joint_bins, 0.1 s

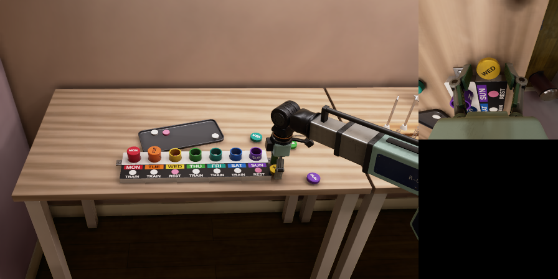R joints 47 83 71 71 0 -82 -48, 453 -440 869, 0 0 -100, -2 100 0, 63. Torso joints 684. Base. Camera 753 573 1842, -5 -77 -64, -100 4 3

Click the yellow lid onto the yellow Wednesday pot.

128 128 128 128 128 128 128 91 128 128 128 128
